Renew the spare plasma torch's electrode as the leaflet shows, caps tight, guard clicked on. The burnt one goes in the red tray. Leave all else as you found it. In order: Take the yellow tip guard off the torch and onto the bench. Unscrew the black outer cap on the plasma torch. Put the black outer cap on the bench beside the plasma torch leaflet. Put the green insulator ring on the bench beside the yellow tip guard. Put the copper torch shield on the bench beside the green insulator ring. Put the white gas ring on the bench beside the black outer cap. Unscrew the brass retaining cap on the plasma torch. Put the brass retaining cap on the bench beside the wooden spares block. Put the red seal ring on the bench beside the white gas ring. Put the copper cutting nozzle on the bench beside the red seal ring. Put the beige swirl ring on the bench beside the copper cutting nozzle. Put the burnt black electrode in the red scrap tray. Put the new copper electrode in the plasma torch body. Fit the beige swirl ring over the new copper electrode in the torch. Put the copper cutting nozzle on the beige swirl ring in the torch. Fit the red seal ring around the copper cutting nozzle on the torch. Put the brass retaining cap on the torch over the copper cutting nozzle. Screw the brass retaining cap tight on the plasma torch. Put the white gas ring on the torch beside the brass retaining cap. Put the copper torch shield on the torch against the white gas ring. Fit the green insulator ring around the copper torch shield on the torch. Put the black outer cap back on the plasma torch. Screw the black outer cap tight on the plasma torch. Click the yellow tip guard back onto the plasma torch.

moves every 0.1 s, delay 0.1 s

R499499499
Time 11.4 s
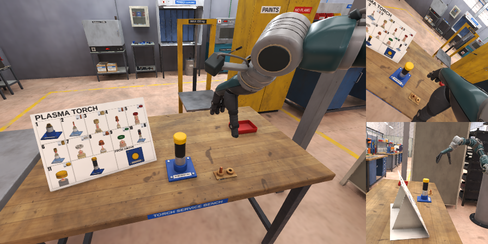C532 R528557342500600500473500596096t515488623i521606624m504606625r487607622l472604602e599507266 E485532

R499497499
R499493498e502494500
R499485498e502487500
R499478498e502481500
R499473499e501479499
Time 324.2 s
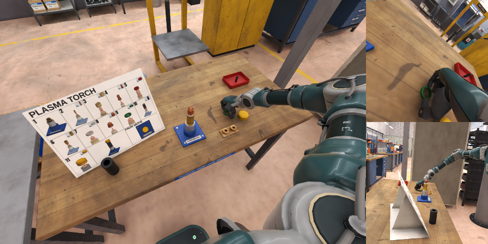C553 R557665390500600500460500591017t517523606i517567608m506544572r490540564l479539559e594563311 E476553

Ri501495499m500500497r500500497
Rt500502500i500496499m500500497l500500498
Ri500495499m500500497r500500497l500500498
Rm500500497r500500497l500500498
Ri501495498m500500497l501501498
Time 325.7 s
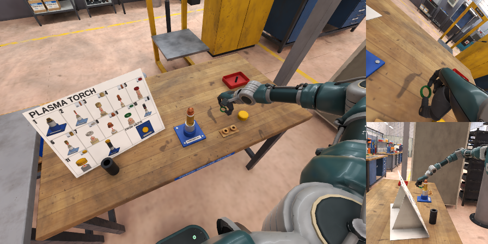C553 R548649384500600500460500591016t516524607i517567607m506544566r490542559l479541553e601559304 E476553

R469457479t500502499
R470457479t501503499i501496499
R469457479m500501499r500500499l500501499
R469458479t500503499i501495499m500501498
R469458479r500501498
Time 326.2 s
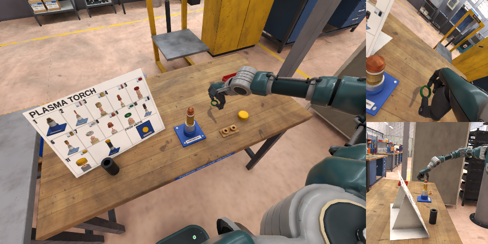C553 R532627373500600500460500591016t517524607i518567608m506544566r490542559l478541553e604555300 E476553

R470457479m500500498l500500499
R469459479
R464468476
R461481474e486492515
R464500476500500500500e485494517
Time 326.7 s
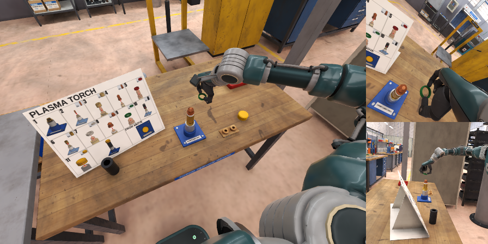C553 R515610362500600500459500591016t517524607i518567608m506544565r490542558l478541552e601552305 E476553

R472516481
R484524488i500496499
R495521495t499502498i500497499m500500501r500500501l501500501
R500514498m500500502r500499502
R500506498l501500502
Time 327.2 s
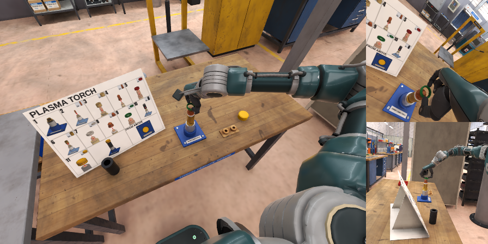C553 R508618357500600500460500591016t517525607i517567608m506544565r490542558l479541553e596553310 E476553

Rm500500502
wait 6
R500500499
hold
R500500499
hold
hold
R500500499
hold
R500501499
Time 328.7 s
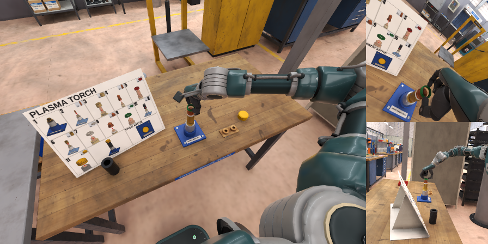C553 R508619357500600500460500591016t517525607i517567608m506544567r490542560l479541554e596553310 E476553

R500503499
R500505499
R499505499
R499504499
R499504498
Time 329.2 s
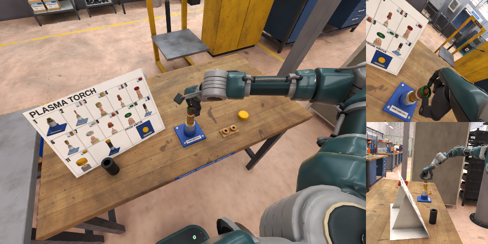C553 R509621357500600500459500591016t517525607i517567608m506544567r490542560l479541554e596554310 E476553

R500505498
R500505498
R500505499
R499505499
R499504499
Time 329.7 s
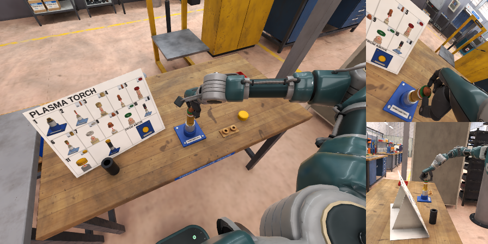C553 R509624357500600500460500591016t517525607i517567608m506544567r490542560l479541554e596555310 E476553

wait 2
R499500499
Ri501495498
hold
Rt500501500
hold
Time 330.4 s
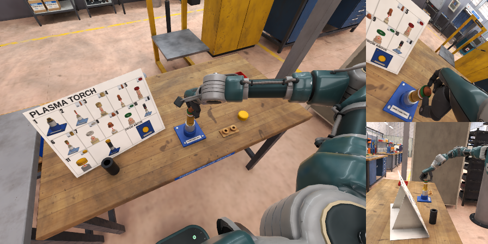C553 R509624358500600500460500591016t516525606i517568608m506544567r490542560l479541554e596555310 E476553

hold
hold
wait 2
Ri500498500
Rt500499500i500500501
R500501498i500501500
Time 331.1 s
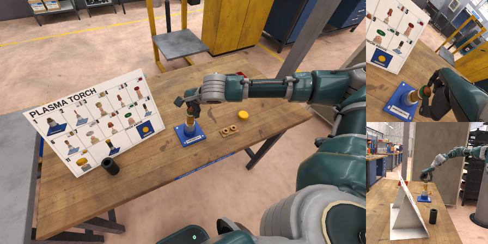C553 R508624358500600500460500591016t516525606i517568608m506544567r490542560l479541554e596555310 E476553

Rt500498500i500502499
Rt500497500i500502499
R499500498t499496500i499503500
Rt499494501i499507500m500499503r500500502l500500502
Rt500496500m500499505
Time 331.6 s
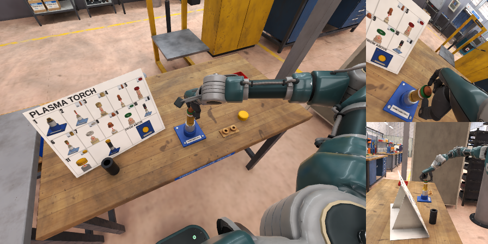C553 R509625357500600500460500591022t516521606i517571608m506544567r490542560l479541554e596555310 E476553

Rm500499505
Rm500500504r500500502l500500502
hold
Rr500500502
Rr500500502l500499501
hold
R500495499r500499501
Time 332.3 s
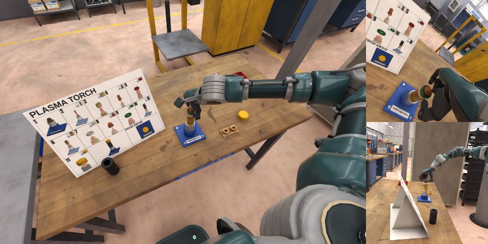C553 R509625357500600500460500591027t516518606i516577608m506543574r490541564l478540558e596555310 E476553

R500490499r500499501l500499501
R499484499
R499478498l501500501
R499476498r500500501
R500477498
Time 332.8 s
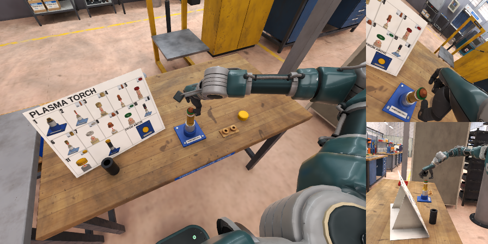C553 R509618357500600500460500591027t516518606i516577608m506543574r490540565l479539559e597554309 E476553

R499483499
R499490499
R499495499
hold
hold
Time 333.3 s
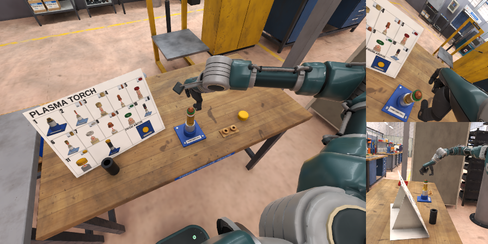C553 R509611357500600500459500591027t516518606i516577608m506543574r490540566l479539560e597552309 E476553

hold
Rt500499501i500501502m500500501
Rt501494510i501508511m499501514
Rt502485516i502519516m498517537
Rt501476515i506524513m499541547
Rt498477507i506516506m501553535
Rt499485501i505506501m502544514
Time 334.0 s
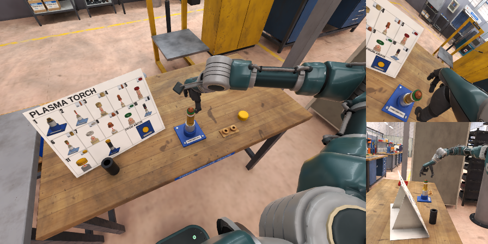C553 R509611357500600500459500591081t517495624i521603625m505579623r490540566l479539560e597552309 E476553

Rt498493499i503503499m501528502
hold
hold
Rm500501500
R499499498t500506501i500496501m500498500
R494499496t500513501i500488501m500492500
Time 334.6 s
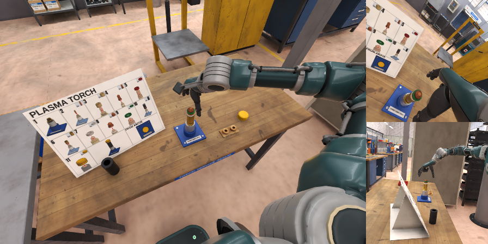C553 R509611357500600500459500591096t515488623i524606624m506606625r490540566l479539560e597552309 E476553

R487499492t500516501i500484501m500488500
R477502486t500514500i500487500m500488500
R468505481t500513500i500488500m500488500e478500519
R460509476t500507500i500494500m500488500e470501525
R454512473t500505500i500494500m500490500e462503528
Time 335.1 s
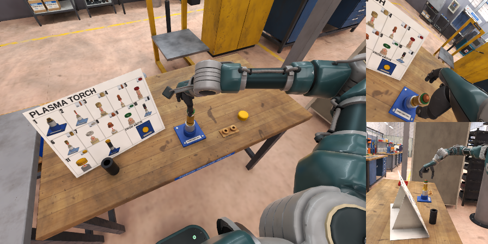C553 R500612353500600500460500591067t515507624i524587625m506592625r490540566l479539560e591552314 E476553

R452514471t500505500i500498500m500499500r500500499e456505529
R451514471t499500500m500499500r499500500
R451514471t500501500i500499500m500499500
R451514471t500505500i500496500m500495500r500500498l500500498
R452515471t500500501i500499500m500497500r501500500l500499500e445512516
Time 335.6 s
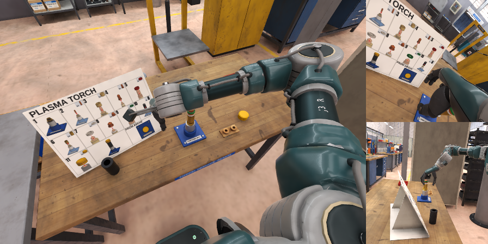C553 R474620337500600500460500591055t515513624i524582625m506583625r490540566l479539560e562557330 E476553

R452515471t500499500e441513511
R451514471r500500501l500500501e442514507
R451514470e441515502
R451514471e443514498
R452515471e443515493
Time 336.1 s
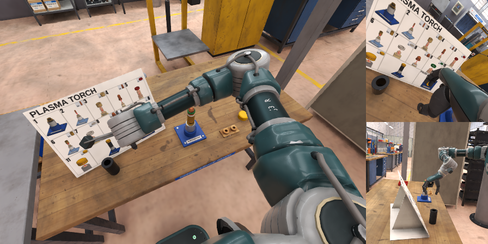C553 R449628323501600500460501591053t515513624i524581625m506581625r490540566l479539560e531564333 E476553

R455515473
R460514476
R471515482
R482516488
R492513494
